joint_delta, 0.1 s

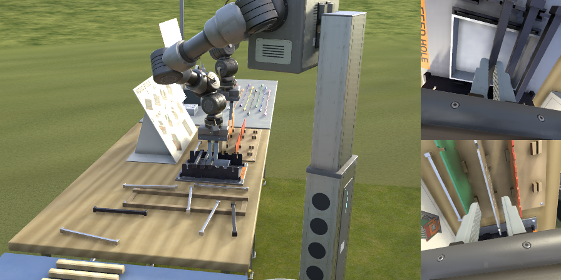R joints 75 32 -109 110 -69 -21 56, 414 -221 150, 0 0 -100, -94 -35 0, 32. L joints 62 0 -114 92 -67 -29 113, 335 24 56, 0 0 -100, 93 36 0, 9. Torso joints 920. Base. Camera -553 1608 708, 47 -83 -31, -87 -50 1

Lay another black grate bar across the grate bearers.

L499500500498502500498510
